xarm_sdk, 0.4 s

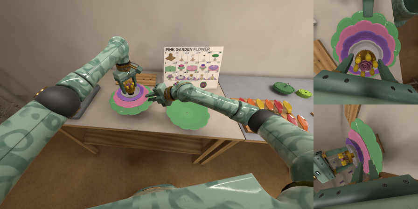R 534 -36 147, 46 71 -52, -29 -43 -85, 18. L 607 64 168, 0 -1 -100, -68 73 -1, 70. Base. Camera 133 -13 551, 65 -11 -76, -16 -99 0
right.set_servo_cartesian([534.2, -36.0, 146.6, -121.6, 0.5, -33.3])
right.set_gripper_position(136)
left.set_servo_cartesian([606.6, 63.7, 167.7, -179.5, -0.6, -137.0])
left.set_gripper_position(541)
base.move(0.0, 0.0, 0.0)

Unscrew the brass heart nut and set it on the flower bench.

left.set_servo_cartesian([607.0, 63.5, 167.7, -179.2, 0.2, -193.9])
base.move(0.1, 0.1, 0.0)
